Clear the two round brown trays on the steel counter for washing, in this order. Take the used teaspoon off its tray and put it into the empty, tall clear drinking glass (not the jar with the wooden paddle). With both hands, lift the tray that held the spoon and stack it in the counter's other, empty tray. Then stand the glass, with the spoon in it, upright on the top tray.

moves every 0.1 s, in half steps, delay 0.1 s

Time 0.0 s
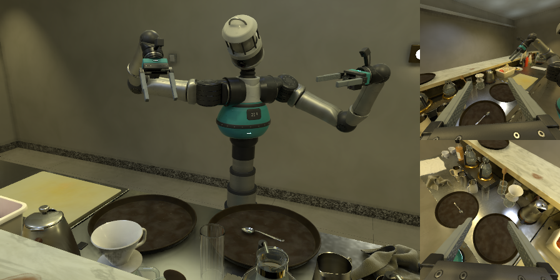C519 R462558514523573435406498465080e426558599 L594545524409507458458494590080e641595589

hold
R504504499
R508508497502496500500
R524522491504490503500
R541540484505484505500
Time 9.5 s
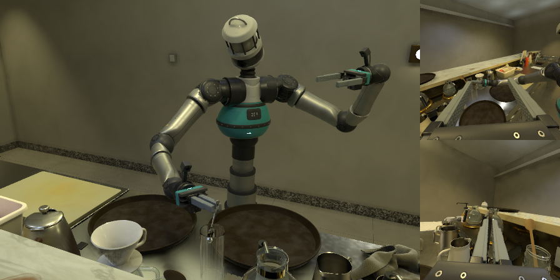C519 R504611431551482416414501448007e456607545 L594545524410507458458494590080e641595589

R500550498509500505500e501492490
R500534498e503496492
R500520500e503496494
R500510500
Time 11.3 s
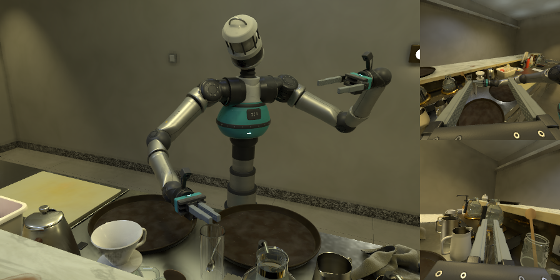C519 R502614434551487415414501449012e449602548 L594551517411510455454481587074e640595588

R475478559510498497500 L499578425539484508468
R483498558519498495503 L498584429540484506463
R502520545532500490500 L498588433540486504500
R517538533542500490508 L497590441538486502500
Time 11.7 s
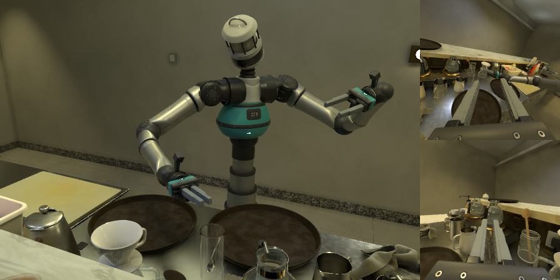C519 R497611446551496414415509449015e440598558 L594569501415520451448455572038e637597584

R526548530548500489500 L496590447536486499500
R527550536552502489503 L493592452535486499500
R522552546554506490500 L492596458535484497500
R515552551556508492500e519534521 L493600463535484495500
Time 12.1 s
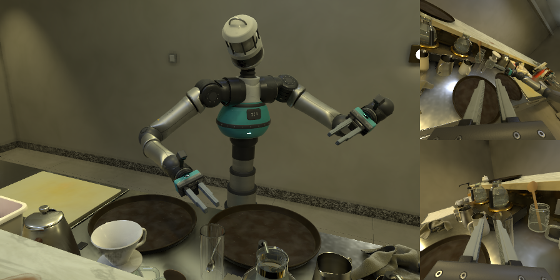C519 R503620453551522417416534457026e445611565 L592589490420533450442438552024e634598581

R510550558555510496500 L494602469535486495500
R504548567555512498500 L494604473535486493500e477510480
R495544574553514500500 L495608479536484491500
R488538579550516503500 L494610485536484489500
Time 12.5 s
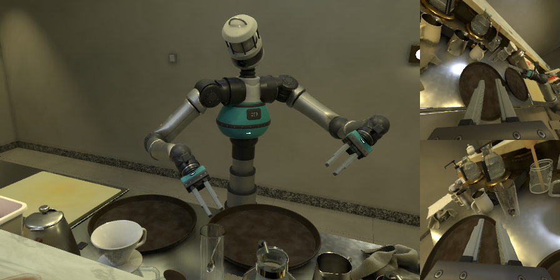C519 R505631466546552428415550482026e445612568 L591611484427550453434430528024e629600577

R482534584549520507500 L497612490534484487500
R475532585547520509500 L501608494530484486500
R473536577539518508500 L500602498524488489500
R476542565531516509500 L500592500520492491500
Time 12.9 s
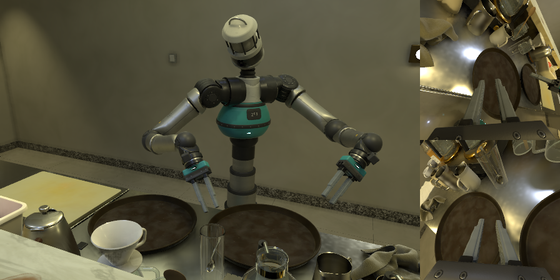C519 R500638484535576445413548511026e442610571 L590635482438567459426433503024e625601574

R484546542521512507500 L500574500511494494500
R491548523512506504500 L502552500505496497500
R497536510 L502532500
R500520502 L500514498
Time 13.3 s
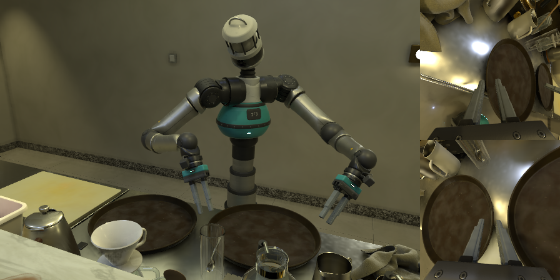C519 R497648492528584453412542524026e443611574 L590650483442572462424436495024e622604572

L498506500
R500502500
R500500500
hold
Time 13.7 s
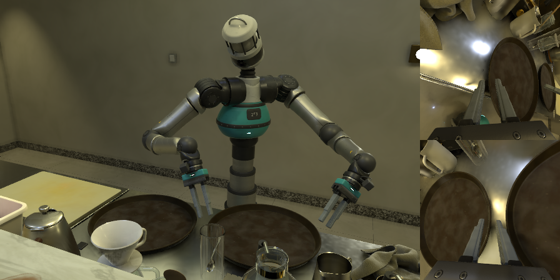C519 R497649492528584453412542523026e443612575 L590651482442572462424436496024e621604572

L500500500
R502506498 L496504499
R505512497 L492510499
R507522493 L484520498
R509528491 L480528499
R509528493 L480528499
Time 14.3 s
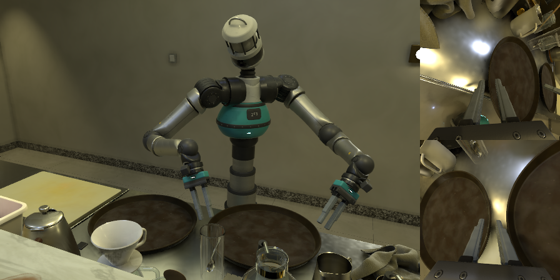C519 R499653491528584454412542523026e444613574 L588654482441572462424436496024e619605572

R508524497 L484522500
R506518499 L488514498
R504510499 L492510499
R502504498
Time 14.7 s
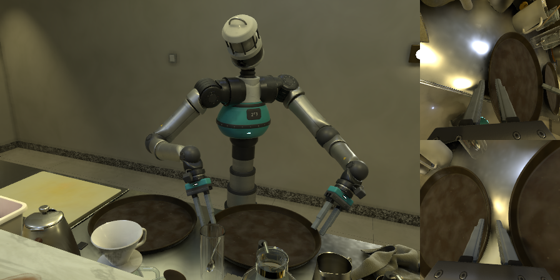C519 R500657491528584453412542523026e446615574 L584658482442572462424436496024e617607572

hold
hold
R500500500500500500474 L500500500500500500477
hold
hold
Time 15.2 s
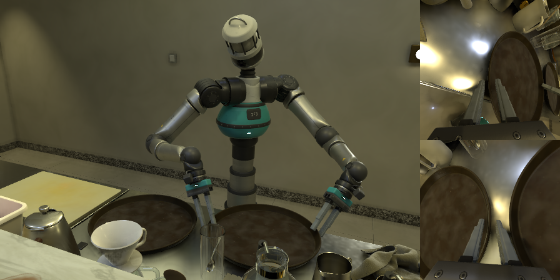C519 R500658490528584453412542523020e446615574 L584658482442572462424436496015e617607572

hold
hold
hold
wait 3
Le510492499
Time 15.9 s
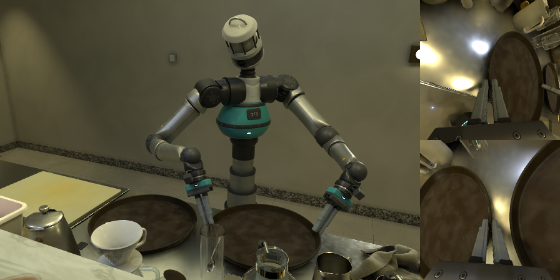C519 R501658490528584453412542523009e446615574 L584658482442572462424436495008e617607572

L500500500e516482498
Le519478497
Le517478496
Le517478496
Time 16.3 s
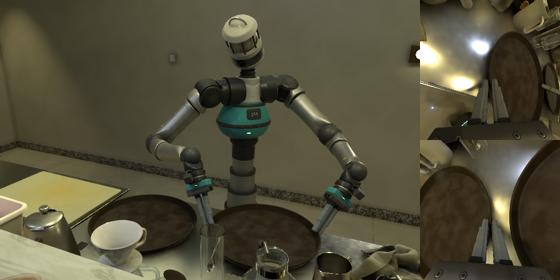C519 R500658490528584453412542523009e446615574 L584658482442572462424436495008e621603571

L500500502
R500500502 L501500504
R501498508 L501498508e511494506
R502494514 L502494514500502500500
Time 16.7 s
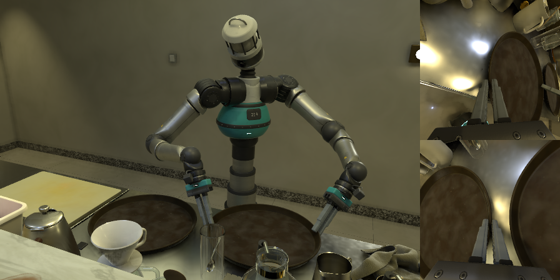C519 R500658491528584453412542523009e446615575 L584658482442572462424436495008e623601571

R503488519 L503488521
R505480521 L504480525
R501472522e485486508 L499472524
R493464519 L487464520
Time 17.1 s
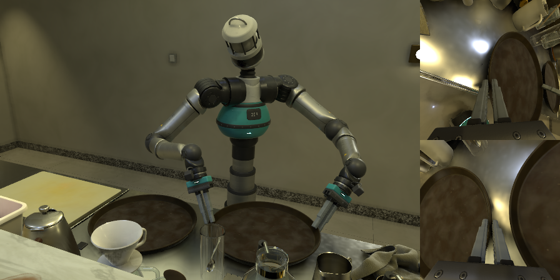C519 R501655495528584454412542523012e444614577 L585656487442572462423436495008e629599576

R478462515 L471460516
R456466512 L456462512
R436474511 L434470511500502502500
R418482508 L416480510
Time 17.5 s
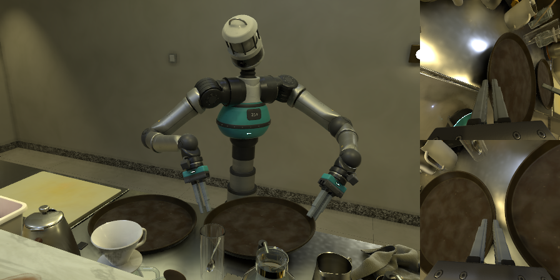C519 R494647498528584453412542523007e439609582 L578648490442572462423436495008e631597577

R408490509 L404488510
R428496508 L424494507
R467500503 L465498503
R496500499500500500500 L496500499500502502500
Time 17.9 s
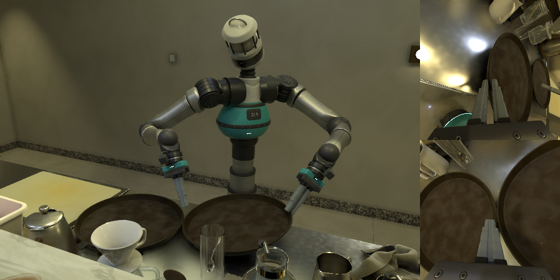C519 R478645500528584453412542523000e437606590 L562646491442572462423436495008e628598574

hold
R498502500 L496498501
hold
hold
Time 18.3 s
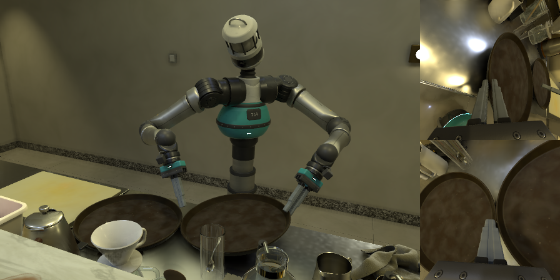C519 R478645500528584453412542523000e437606590 L562646491442572462423436495008e628598574

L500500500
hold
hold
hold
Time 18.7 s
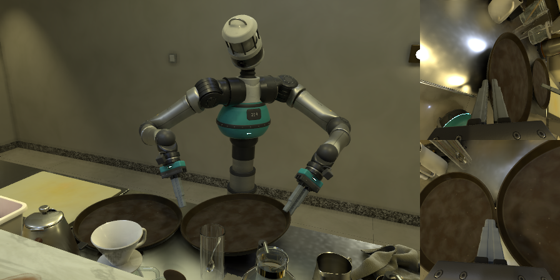C519 R478645500528584453412542523000e437606590 L562646491441572462424435496008e628598574

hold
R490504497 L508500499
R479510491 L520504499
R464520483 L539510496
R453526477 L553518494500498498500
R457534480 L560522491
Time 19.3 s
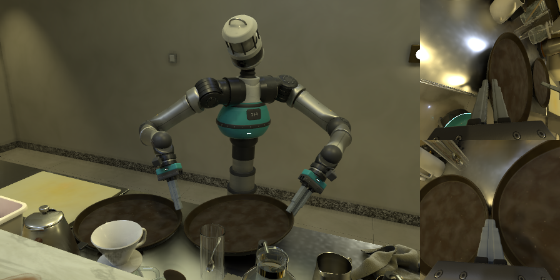C519 R472648497528584453412542523000e437606589 L568648491441572463424435496008e629598576

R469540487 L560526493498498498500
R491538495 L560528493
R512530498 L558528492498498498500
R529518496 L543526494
